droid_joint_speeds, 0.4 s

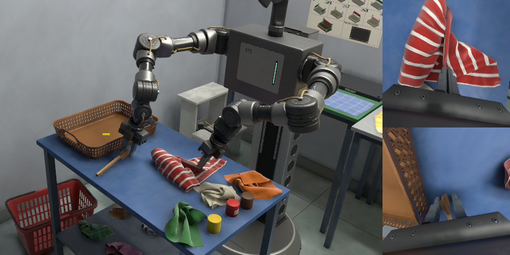R joints 93 19 -118 77 -70 -6 135, 623 -256 25, 16 -21 -96, -22 94 -25, 27. L joints 89 22 -106 109 -50 -12 80, 491 32 53, 13 -40 -91, -99 1 -14, 2. Torso joints 706. Base. Camera 1591 918 947, -67 -58 -47, -68 73 7

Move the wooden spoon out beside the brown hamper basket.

[0.04, 0.01, 0.02, 0.04, -0.04, 0.01, 0.02, 0.75, 0.00, 0.00, 0.00, 0.00, 0.00, 0.00, 0.00, 1.00, 0.000, 0.000, 0.000, 0.000]
